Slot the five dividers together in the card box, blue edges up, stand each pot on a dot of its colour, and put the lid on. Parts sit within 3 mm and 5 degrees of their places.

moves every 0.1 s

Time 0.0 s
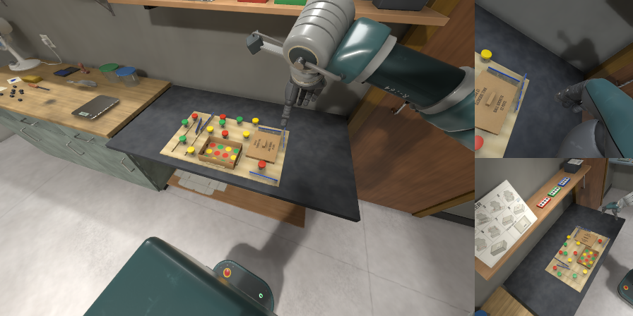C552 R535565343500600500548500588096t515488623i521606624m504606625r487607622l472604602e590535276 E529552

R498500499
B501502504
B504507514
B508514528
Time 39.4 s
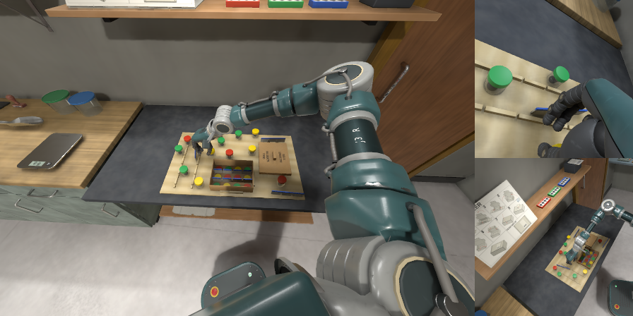C552 R461630363498600501408497539021t515529624i524564626m506565625r490540566l478539560e554547331 E479552

R485500512499480500500
R486500511499479500500
R488501510500480500500
R489501509500480500500
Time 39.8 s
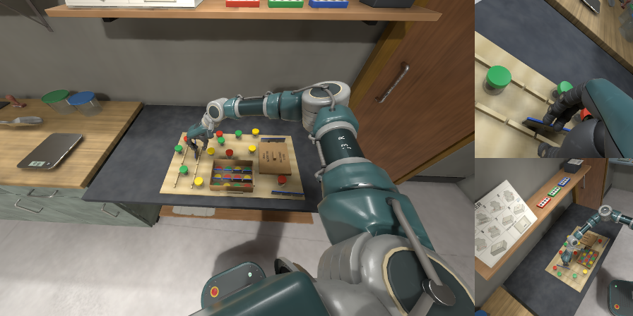C552 R455630369498600500400498509021t515529624i524564626m506565625r490540566l478539560e548557332 E479552

R490502508500481499500
R488505510500485499500
R486508513500489499500
R484514514500494500500
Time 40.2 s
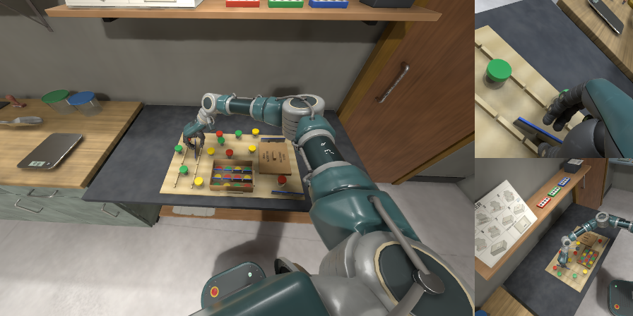C552 R450632374499600499401499487021t515529624i524564626m506565625r490540566l478539560e537565332 E479552

R485517513500497500500
R491512507
hold
R501499499
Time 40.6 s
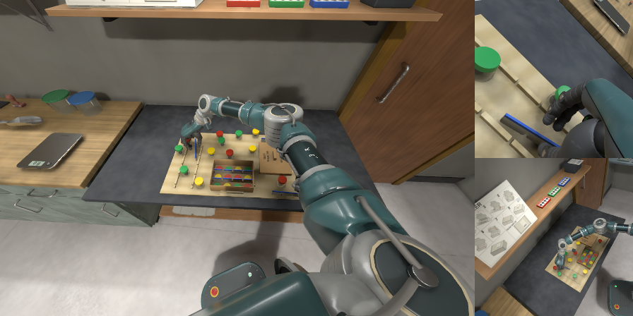C552 R446637378499600499401499484021t515529624i524564626m506565625r490540566l478539560e528570331 E479552

R501499499501500500500
hold
R499501498t500503500i500496500m500497500
R499505499501501500500t500505500i500494500m500495500
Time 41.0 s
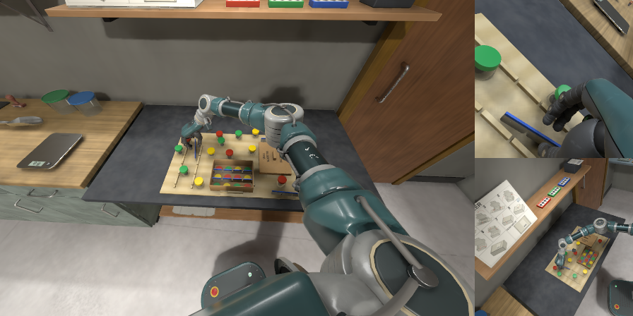C552 R446637378499600499401499484020t515529624i524564626m506564625r490540566l478539560e528570331 E479552

R499509500502501501500i500494500m500495500e496503499
R499510500t500504500i500493500m500495500
R499509500t500504500i500494500m500495500
Rt500504500i500493500m500495500
